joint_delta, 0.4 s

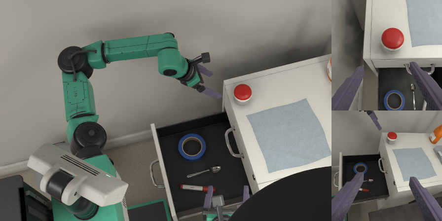R joints 71 52 -38 110 -77 80 -22, 411 -34 1049, 29 71 -64, 95 -27 13, 80. L joints 66 96 -62 106 -91 58 16, 481 361 882, 58 -4 -82, 6 -99 8, 80. Torso joints 621. Camera 293 -303 2185, 1 43 -90, 97 -22 -9

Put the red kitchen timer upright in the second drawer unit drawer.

R500501501502501500501500 L511299525387348619574500
